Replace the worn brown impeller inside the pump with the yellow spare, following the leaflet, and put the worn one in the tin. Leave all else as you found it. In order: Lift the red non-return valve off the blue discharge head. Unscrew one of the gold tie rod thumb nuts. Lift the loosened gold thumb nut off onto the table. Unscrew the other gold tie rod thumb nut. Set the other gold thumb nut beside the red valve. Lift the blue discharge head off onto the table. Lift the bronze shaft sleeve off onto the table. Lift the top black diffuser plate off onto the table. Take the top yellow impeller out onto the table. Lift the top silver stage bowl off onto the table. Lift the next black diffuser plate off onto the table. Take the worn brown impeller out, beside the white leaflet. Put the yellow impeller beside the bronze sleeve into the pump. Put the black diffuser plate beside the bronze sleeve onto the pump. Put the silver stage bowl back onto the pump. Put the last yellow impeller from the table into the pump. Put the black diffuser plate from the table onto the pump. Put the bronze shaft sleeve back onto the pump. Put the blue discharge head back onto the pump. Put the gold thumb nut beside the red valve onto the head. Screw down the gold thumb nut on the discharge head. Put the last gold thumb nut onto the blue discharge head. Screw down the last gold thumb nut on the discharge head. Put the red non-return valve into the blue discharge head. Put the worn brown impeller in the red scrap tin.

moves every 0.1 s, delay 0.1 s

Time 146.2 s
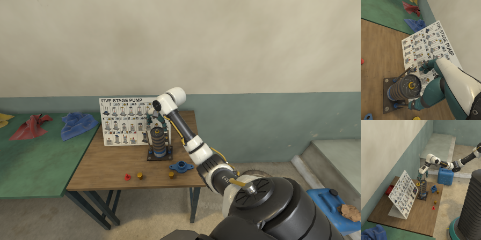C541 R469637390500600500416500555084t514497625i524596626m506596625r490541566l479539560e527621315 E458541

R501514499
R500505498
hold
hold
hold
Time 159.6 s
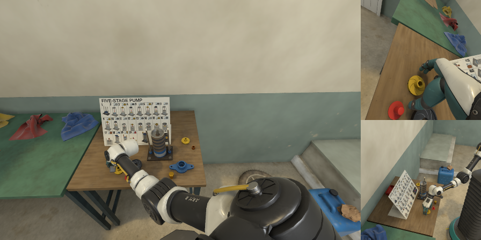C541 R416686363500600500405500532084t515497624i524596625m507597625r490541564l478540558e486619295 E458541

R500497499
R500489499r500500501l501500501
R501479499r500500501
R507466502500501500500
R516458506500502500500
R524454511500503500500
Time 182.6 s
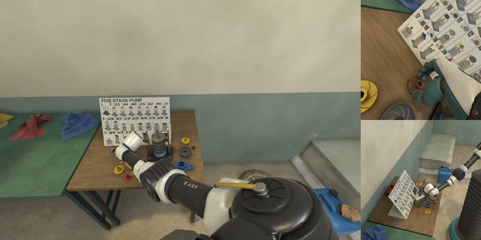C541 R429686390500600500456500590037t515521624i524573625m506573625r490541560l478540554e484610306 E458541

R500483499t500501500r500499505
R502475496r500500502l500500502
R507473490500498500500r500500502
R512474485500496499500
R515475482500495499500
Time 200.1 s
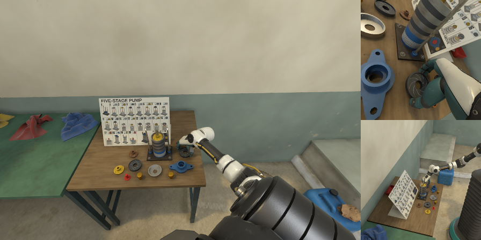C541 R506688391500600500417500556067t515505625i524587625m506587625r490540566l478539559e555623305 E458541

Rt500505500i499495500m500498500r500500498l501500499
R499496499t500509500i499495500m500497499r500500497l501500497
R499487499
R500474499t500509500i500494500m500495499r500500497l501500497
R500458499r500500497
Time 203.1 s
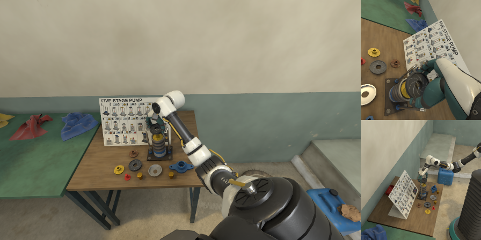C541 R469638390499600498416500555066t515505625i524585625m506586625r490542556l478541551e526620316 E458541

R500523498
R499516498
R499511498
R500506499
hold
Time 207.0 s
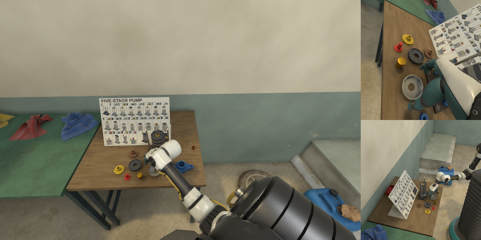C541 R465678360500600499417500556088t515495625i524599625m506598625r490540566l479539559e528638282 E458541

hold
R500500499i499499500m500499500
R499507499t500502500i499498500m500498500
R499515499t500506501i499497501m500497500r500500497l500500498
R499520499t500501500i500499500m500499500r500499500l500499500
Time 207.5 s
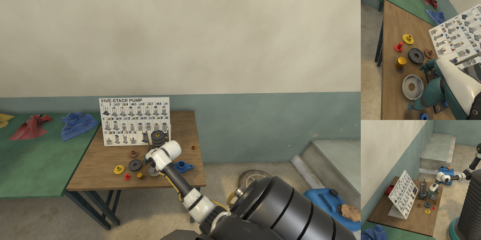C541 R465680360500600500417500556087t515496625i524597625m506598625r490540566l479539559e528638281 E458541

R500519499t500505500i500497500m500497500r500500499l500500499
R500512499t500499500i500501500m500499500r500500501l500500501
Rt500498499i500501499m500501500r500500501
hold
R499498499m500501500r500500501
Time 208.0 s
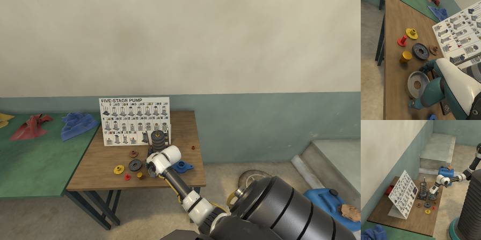C541 R465687360500600500417500556082t515499625i523596626m506595625r490540565l478539559e527638280 E458541

hold
Rt500513500i500487500m500488500
hold
Rt500506500i500493500m500490500
Rt500501500m501500500
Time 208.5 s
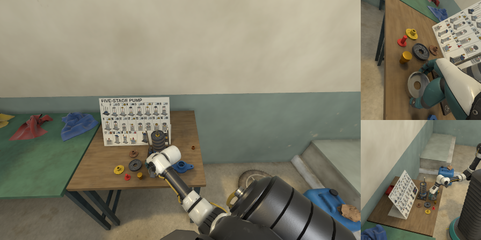C541 R465687360500600500417500556068t515505624i524587625m506587625r490540566l478539559e527638280 E458541

Rt500508501i500496501m500498500r500500499
Rt500515500i500493500m500496499r500500497l501500497
Rt501517499i500492500m500494499
Ri499492500m500493499r500500497
R500493499t501515499i499491500r500500497l501500498
R500482499r500500497l500500498
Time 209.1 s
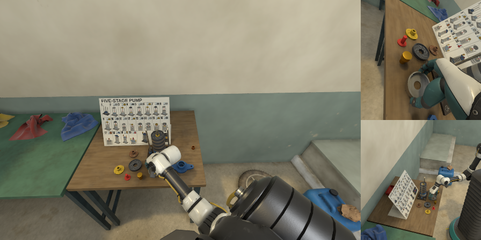C541 R465687360500600500417500556066t515507624i524587625m506588625r490540563l479539556e527638280 E458541

R499467500r500500497l500500498
R499452500r500500497l500500498
R499442501
R500439501r500501498l500501498
R500439502
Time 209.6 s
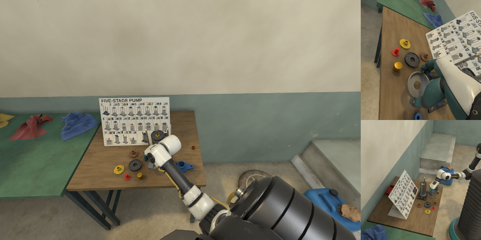C541 R465667360500600500417500556066t515507624i524587625m506588625r491540559l479539553e528638283 E458541

R500439504
R500442511r499501499l500501499
R501446521
R503453533
R505460542500499500500t502515500r500501499l500501499
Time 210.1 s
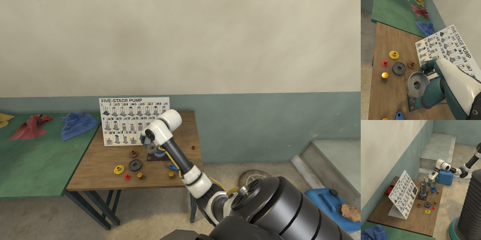C541 R466640367500600500417500556066t515507624i524587625m506588625r490541557l478541552e526633297 E458541

R506470547
R507480550
R505494541500500500500
R503509524
R501514507
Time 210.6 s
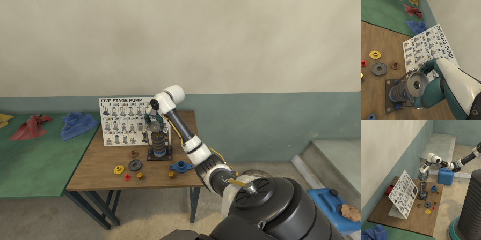C542 R469630389500600499416500555066t516506625i524587625m506587625r490542556l478542551e526619316 E458541

R501508500
R500500498
Rt500515499r500501499
hold
hold
hold
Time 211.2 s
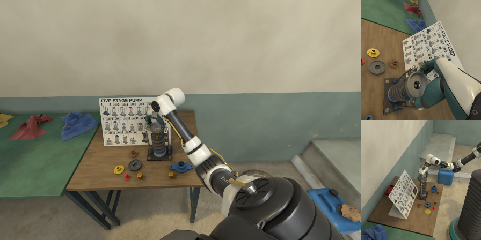C541 R469634390500600500416500555066t516507625i524587625m506587625r490543555l478542551e526619316 E458541

R500498498
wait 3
R500505498
R500514498500500501500
R500523497
R500525498
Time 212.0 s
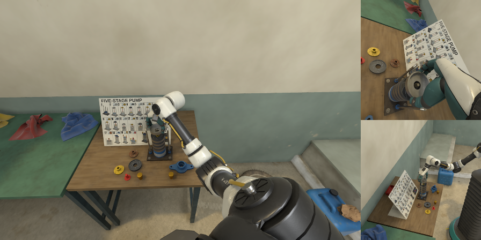C541 R469638390499600500416500555066t516507625i524587625m506587625r490543555l478542551e527621315 E458541

R500520498
R500512499
R499504498500500500500
R499500498
R500499498
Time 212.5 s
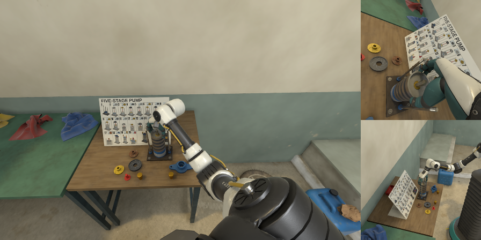C541 R469646390499600500416499555066t516506624i524587625m506587625r490543555l478542551e527623312 E458541

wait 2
R500500499t500508500i499496500m500497500
Rt500500501i500500501m500499500
Rt500498500i500502500m500502500
Rt500496500i500504500m500504500
Rt500492499i500510499m500509500r500499502l500499501
Ri500508500r500498506l501497503
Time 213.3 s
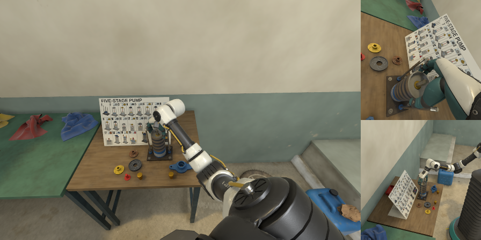C541 R469647390499600499416500555072t516503625i524590626m506590625r490543556l478542551e527623312 E458541

Rm500504500r500499505l500499504
Rt500499500r500499503l500499503
R500492498r500499505l501499505
R500482498r500499505
R498470499l501500504
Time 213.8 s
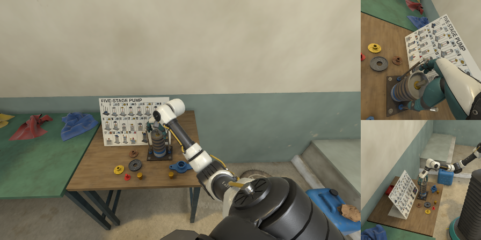C541 R469645390499600499416500555085t515497624i524597626m506596625r490540563l479539557e527623312 E458541

R494463499500499500500l500500502
R481468500500497500500
R461484501500495500500
R447503497500495499500
R446518490500496499500
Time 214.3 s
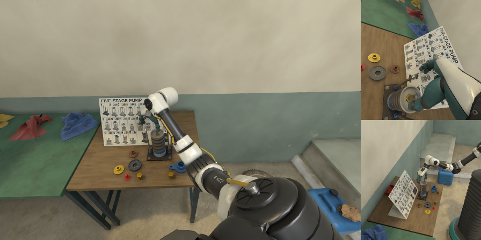C541 R458634390499600499414500551084t515497624i524597626m506596625r490540566l479539559e517618317 E458541

R452529482501496500500
R459534477501496500500
R463536474501496500500
R464538472501495500500
R465540471501494500500
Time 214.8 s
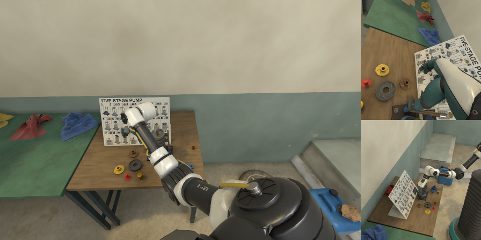C541 R435652380500600499410500544084t515497624i524597626m506596625r490540566l479539559e496620305 E458541

R466540470500493500500
R467540470500494500500
R469539470501495500500
R474534473501495500500
R480526478
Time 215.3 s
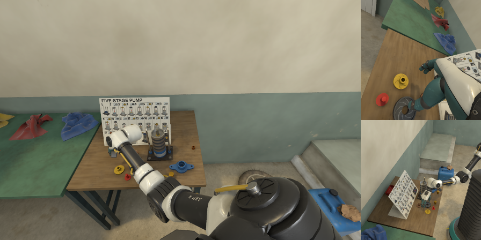C541 R420670367501600500406501535084t515497624i524597626m506596625r490540566l479539559e489621297 E458541

R488515487500498501500
R494506493
hold
hold
hold
hold
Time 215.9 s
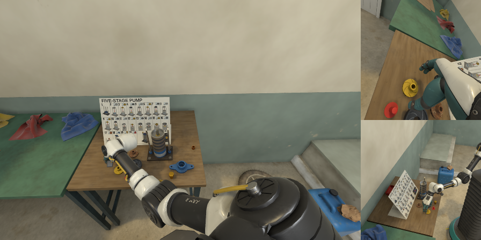C541 R416677363500600500405500532084t515497624i524597626m506596625r490540566l479539559e486620294 E458541

R500507499t500507500i500495500m500494500
R500516499t500513500i500489500m500488500
R501520499t499513500i500489500m500488500
R500517499501500500500t499512500i500489500m500488500
R500510499t500511500i500489500m500488500
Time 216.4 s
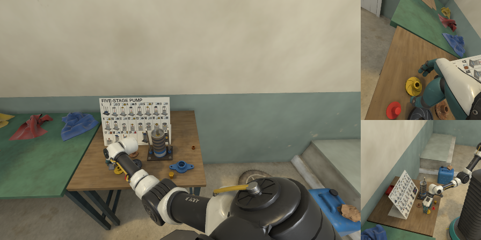C541 R416683363500600499405500532061t515510624i524586626m506584625r490540566l479539559e486620295 E458541

Rt500510500i500489500m500488500
R500499498t500509500i500489500m500495500
Rt500502500i500494500m500495500
Rt500502500i500496500
Rt500499500m500499500
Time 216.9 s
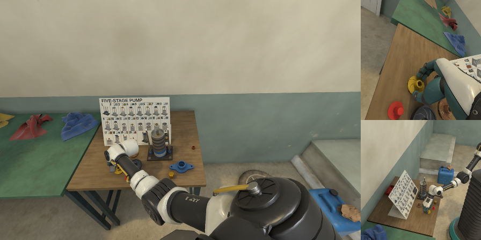C541 R416685363500600500405500532035t515521624i524571626m506572625r490540566l479539559e486620295 E458541

Rt500506499i499496499m500497499r500500499l500500499
Rt500509500i500489500m500489500r500500501l500501500
Rt500511500i500488500m500488500l500500501
Rt500510500i500495500m500490500r500500501l500500501
Rt500503500i500496500
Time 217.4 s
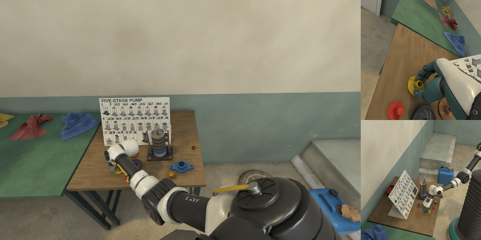C541 R416685363500600500405500532016t515530624i524560626m506561626r490540566l479539560e486620295 E458541

Rt501504498i499496498m500497498r500500499l500500499
Rt501510496i499492497m500494496r500500497l501500497
Rt501512496m500495497
R500493499t501514496m500495498r500500497l501501497
R500483499500501500500r500500497l501500497
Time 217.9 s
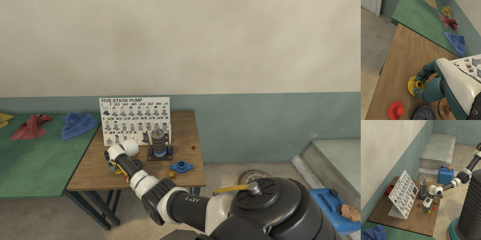C541 R416685363500600500405500532014t515530624i524558625m506559625r490540564l479539557e486620295 E458541

R502470500500502500500i498494498m499494498r500500497l500500498
R506457501500503500500i498493498r500500497l500500498
R512449503500505500500t501514496r500500497l500500498
R517446504500506499500t502516495i499492498m500493497l500501498
R522448506500506499500t502518494i499491497m500492496r500501498l500501498
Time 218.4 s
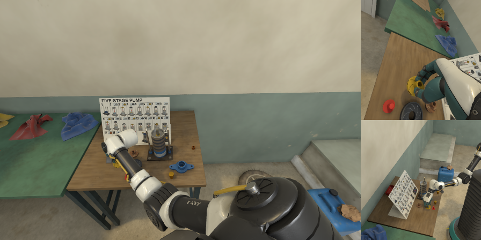C541 R419667364500600500407499538013t515531624i524559625m506559625r491540559l479539554e487622292 E458541

R526450508500506500500
R529452510500506500500i498491497r499501498l500501499
R531452510500506500500m500492497l500501499
R533454511500506499500
R534456512499506499500r500502499l500501499
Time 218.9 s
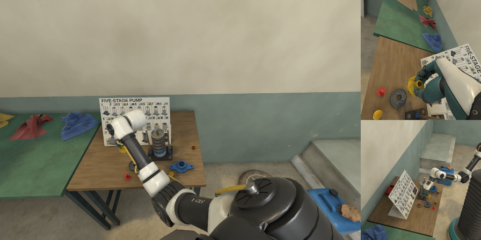C541 R433643369500600501412499547013t515531624i524559625m506559625r490541557l478541552e492624295 E458541

R537459515499506500500
R539463518500506500500
R542472521500506500500
R543482525500506500500
R543495528500506500500
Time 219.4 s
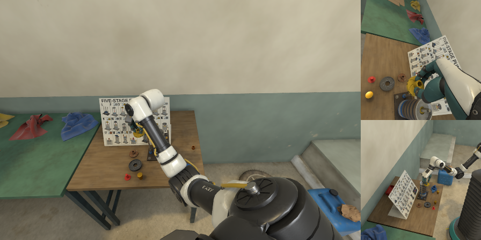C541 R452626378500600500417500556013t515531624i524559626m506559625r490543556l478542551e504622308 E458541

R542506529500506499500
R534513524500506499500
R522516515500504500500
R510514507
R503506502
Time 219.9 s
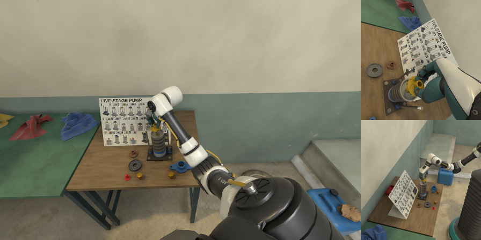C541 R469632390500600499423500563013t515531624i524559626m506559625r490543556l478542551e524620315 E458541

R500500499501501500500
hold
hold
R501499499501494502500
R501501499501490504500
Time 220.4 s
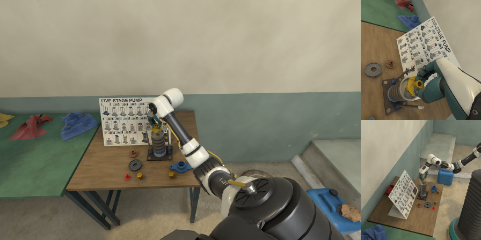C541 R469633390500600500423500564013t515531624i524559626m506559625r490543556l478542551e524621315 E458541

R501508499501492504500t502516495i498490497
R500515498
R500521498
R500521498
R500517498
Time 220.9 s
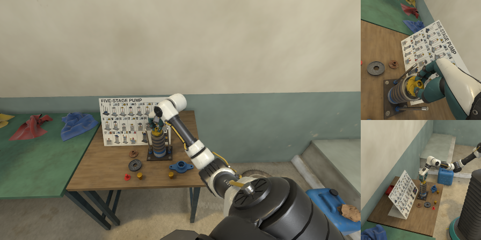C541 R469640390496600501418496556013t515531624i524559626m506559625r490543556l478542551e529621314 E458541

R500510498
R500504498
hold
hold
R500498499
hold
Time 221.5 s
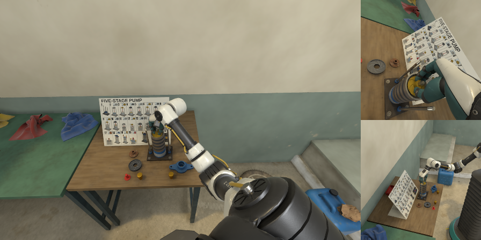C541 R469644390496600501418496557013t515531624i524559626m506559625r490543556l478542551e530623312 E458541

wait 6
Rt501511497i498493497m500494497
Rt500503499i499498499m500498499
Rt500499500i500501500m500501500
Rt500497500i500503500m500503500
Rt500495500i500506500m500506500
Rt500489500i500514499m500513499r500498503l500499501
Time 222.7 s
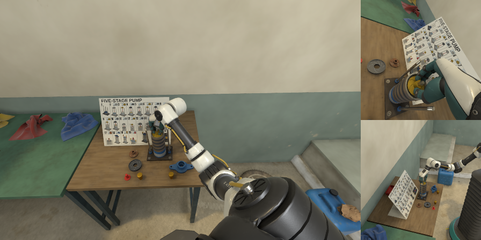C541 R469644390496600501418496557018t515529624i524561626m506562625r490543556l478542551e529623313 E458541

Rt500493501i500511500m500510500r500498506l501498505
Rt500497501i500506500m500506500r500499505l500498504
R499496498i499500500r500500503l501498506
R500488498r500500502
R499478496r500500502l501499504
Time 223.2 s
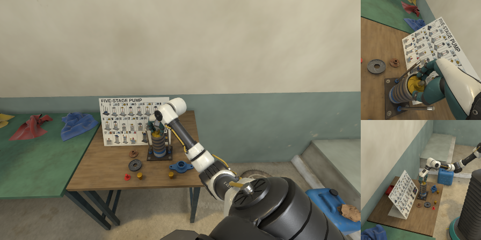C541 R469642390496600501418496557036t515522625i524572625m506572625r490541562l479539557e529623313 E458541

R497471488m500499500r500500502
R493473475500499499500r500500502l500500501
R488486460r500500502
R483504452
R476523456499500499500
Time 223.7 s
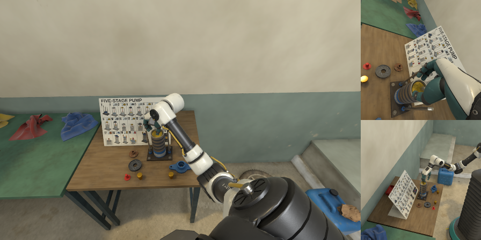C541 R466634379497600502417496556035t515522625i523572625m506572625r490541565l479539559e528624311 E458541

R471536468
R468545481499500499500
R468549490
R468550496500500498500
R468549499
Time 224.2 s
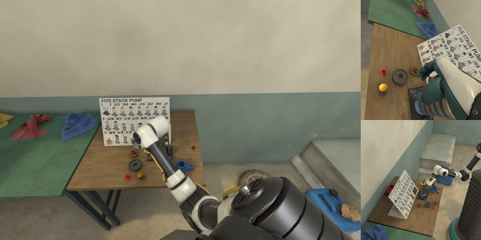C541 R450657368498600500417499556035t515522625i523572625m506572625r490541565l479539559e510633291 E458541

R468548501
R471546502501500499500
R477537503
R484525502
R492511501
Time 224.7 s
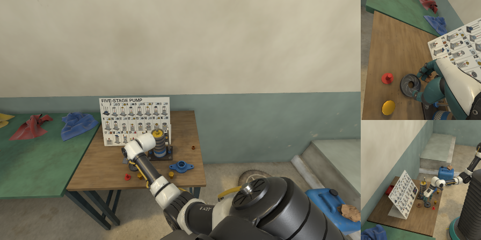C541 R438677369500600500417500556035t515522625i523572625m506572625r490541565l479539559e501630290 E458541

R497502499500500500500
hold
R500498499
Rt500499500m500501500
Rt500487500i500512500m500513500
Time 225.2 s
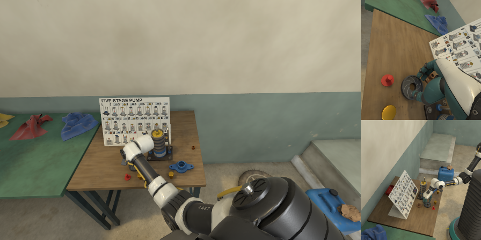C541 R436679369500600500417501556035t515522625i523572625m506572625r490541565l479539559e500630290 E458541

R500498500t500476500i500524500m500525500
hold
Rt500487499
R500503499
R500512499i500501500
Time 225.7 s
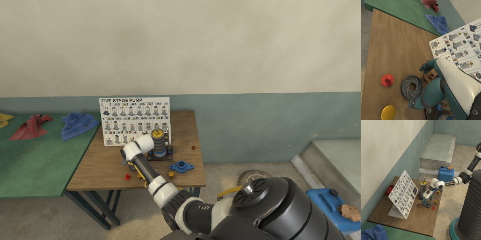C541 R436679369500600500417500556082t515498625i523595625m507596625r490541565l479539559e500629290 E458541

R500518498
R500520498
R500514499
R500506499
hold
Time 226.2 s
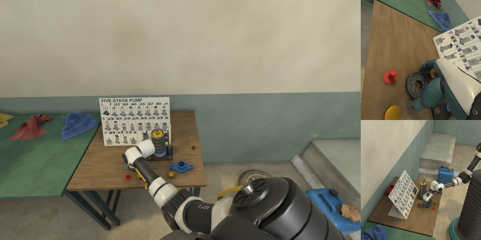C541 R436687369500600500417501556084t515498624i524596625m507596625r490541565l479539559e499629291 E458541

hold
Rt500508500i500493500m500493500
Rt500512500i500488500m500488500
R500499499t500511500i500489500m500488500
Rt500504500i500499500m500498500
Rt500508500i500499500m500499500r500500497l501501498
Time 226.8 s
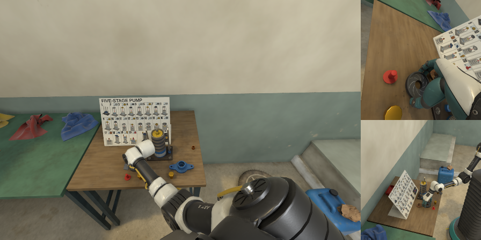C541 R436687369500600500417500556068t515505624i524588625m506588625r490541565l479539559e499629291 E458541

Rt500510500
R500496499t500510500i500495500m500495500r500500497l501500497
R500487499t501509500i499494500m500494499r500500497l500500497
R500474499
R501459499r500500497l500500498
R502447499r500500497l500501498
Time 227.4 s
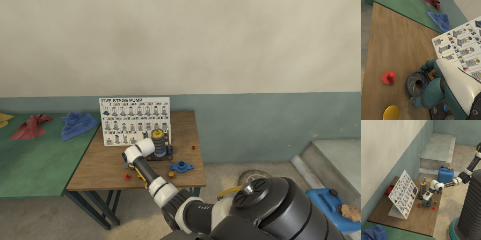C541 R437683369500600500417500556066t515507624i524588625m506587625r490541561l479539555e500629290 E458541

R504441500
R506440502500499500500i500495500r500501498l500501498
R509441503
R512441504
R519443507t500510500r499501499l500501499
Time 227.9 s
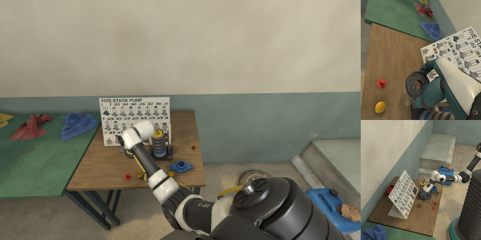C541 R439656370500600500417500555066t515507624i524587625m506587625r490541558l478541552e500628293 E458541

R525446509
R533454513
R539460517m500496500r500501499
R542467522
R541475526500499500500
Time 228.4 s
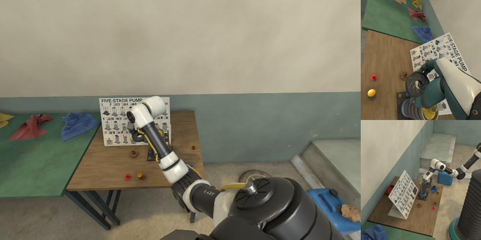C541 R453632376500600500417500555066t515507624i524587625m506587625r490542557l478542552e508624306 E458541

R536492530
R529510530
R517520519
R507521508
R501513500
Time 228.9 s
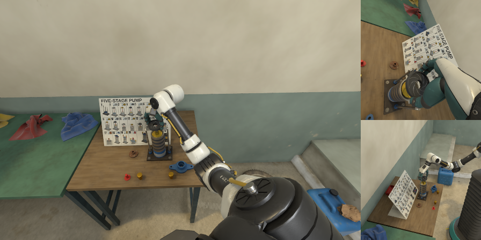C542 R469632389500600500416500554066t515507624i524587625m506588625r490543556l478542551e526619316 E458541

hold
hold
hold
R500499499
R500504499499500500500
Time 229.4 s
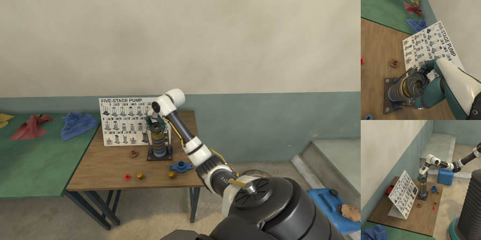C541 R469635390500600500416500554066t515507624i524587625m506588625r490543556l478542551e526620316 E458541

R500509498
R500514498499500499500
R499516498
R499513498
R500509498
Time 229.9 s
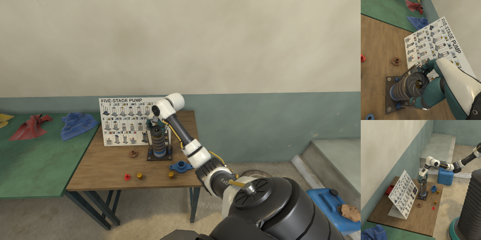C541 R469641390501600499416502554066t515507624i524587625m506587625r490543556l478542551e526621315 E458541

R500504499
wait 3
Rt500505500i499498500m500498500
Rt501500500i500500501m500499500
Rt500498500i500502500m500502500
Rt500496500i500504500m500504500
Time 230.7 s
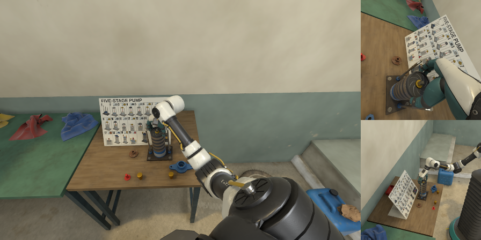C541 R469643390501600499416502554068t515506624i524588626m506588625r490543556l478542551e526622314 E458541

Rt500491500i500509499m500509500r500499502l500499501
Ri500507500r500498504l500498504
R500498498t500495500m500504500r500499503l500499503
Rr500499506l501498503
R500493498l501498503
